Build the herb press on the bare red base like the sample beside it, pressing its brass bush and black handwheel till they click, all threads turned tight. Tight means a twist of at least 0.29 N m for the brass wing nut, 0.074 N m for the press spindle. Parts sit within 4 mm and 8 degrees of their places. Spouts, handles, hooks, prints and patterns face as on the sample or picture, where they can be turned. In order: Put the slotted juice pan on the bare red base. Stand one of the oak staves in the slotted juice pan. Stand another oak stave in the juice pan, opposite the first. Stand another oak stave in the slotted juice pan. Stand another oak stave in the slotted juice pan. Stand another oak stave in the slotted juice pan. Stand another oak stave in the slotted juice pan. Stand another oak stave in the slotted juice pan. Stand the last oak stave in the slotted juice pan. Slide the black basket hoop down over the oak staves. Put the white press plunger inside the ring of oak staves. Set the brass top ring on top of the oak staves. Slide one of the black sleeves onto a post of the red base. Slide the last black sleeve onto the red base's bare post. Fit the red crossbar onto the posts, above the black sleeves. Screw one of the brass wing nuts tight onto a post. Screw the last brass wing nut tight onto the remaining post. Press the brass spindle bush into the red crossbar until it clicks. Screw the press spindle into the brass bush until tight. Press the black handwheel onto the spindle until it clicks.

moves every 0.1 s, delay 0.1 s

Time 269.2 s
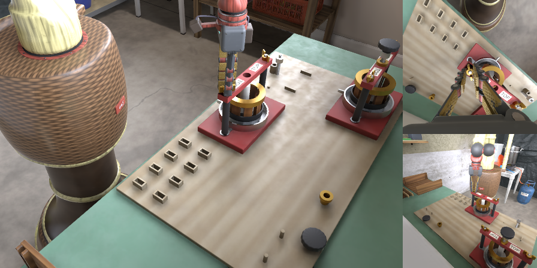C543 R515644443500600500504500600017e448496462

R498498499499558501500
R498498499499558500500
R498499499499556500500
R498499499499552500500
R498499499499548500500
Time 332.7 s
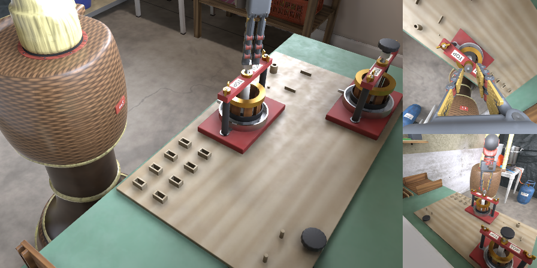C543 R530630461499600500510501401034e450495471

R510499461500498500500
R513511454500498500500
R513519451500498500500
R513521451500498499500
R512522452499497499500
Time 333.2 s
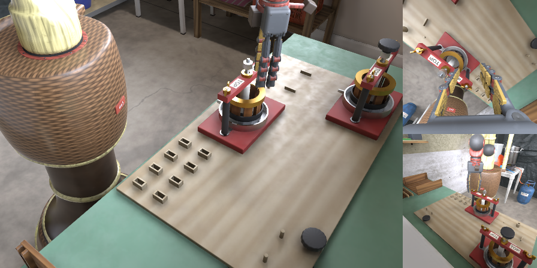C543 R536633439498600501514502401060e456499462

R513522453
R513522453499498499500
R513523452499498499500
R513523452499497499500
R513523452
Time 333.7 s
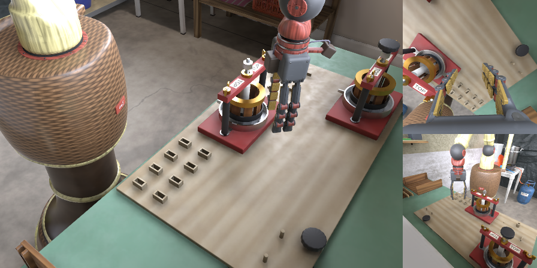C543 R544646414498600501518501402067e467511448

R513523452499498498500
R513523453499498498500
R513523453499498499500
R514522453499498499500
R514523453499498499500
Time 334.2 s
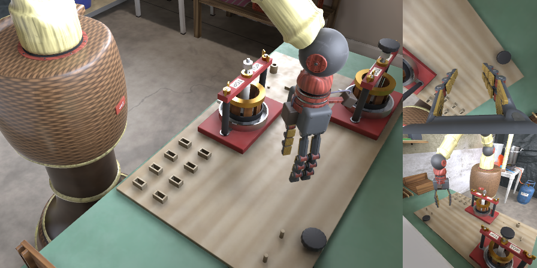C543 R551658389499600501522501402067e476527433

R513523454499497499500
R513523455
R513521456499498499500
R511519465499498499500
R508516474
